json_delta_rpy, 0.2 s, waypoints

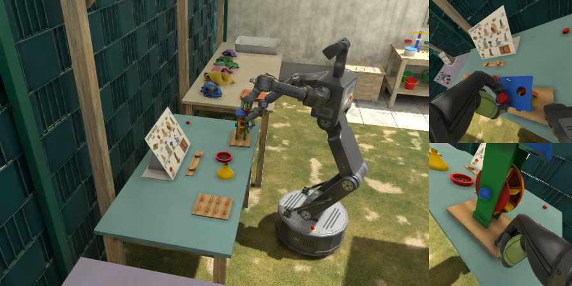R 527 147 26, -14 28 -95, 67 74 12, 0, tips 21 44 80, 19 41 121, 6 44 75, -10 40 66, -22 38 60. L 502 224 228, 0 0 -100, -41 -91 0, 21, tips 16 -27 125, 24 -64 126, 7 -63 125, -10 -40 65, -21 -39 59. Base. Camera -571 2114 1282, 49 -70 -52, -81 -59 2

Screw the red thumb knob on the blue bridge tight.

{"right": {"position": {"x": -4.6, "y": -5.2, "z": -12.6}, "rotation": {"roll": -0.4, "pitch": 0.6, "yaw": 0.2}, "thumb": {"thumb_x": 0.1, "thumb_y": 0.6, "thumb_z": 0.2}, "index": {"index_x": -0.1, "index_y": -1.8, "index_z": -0.9}, "middle": {"middle_x": 0.0, "middle_y": 0.0, "middle_z": -0.1}, "ring": {"ring_x": 0.0, "ring_y": 0.0, "ring_z": -0.1}, "little": {"little_x": -0.1, "little_y": 0.0, "little_z": 0.4}}, "left": {"position": {"x": 1.2, "y": -0.5, "z": -0.2}, "rotation": {"roll": -0.1, "pitch": 0.1, "yaw": -45.1}, "grip": 0.05, "thumb": {"thumb_x": 0.5, "thumb_y": -18.0, "thumb_z": -5.0}, "index": {"index_x": -1.6, "index_y": 11.0, "index_z": -3.4}, "middle": {"middle_x": -0.7, "middle_y": 7.7, "middle_z": -2.7}, "ring": {"ring_x": 0.0, "ring_y": 0.0, "ring_z": -4.3}, "little": {"little_x": 1.0, "little_y": -1.0, "little_z": -4.9}}, "base": {"forward": 0.3, "left": -0.6, "turn_left": 0.0}}
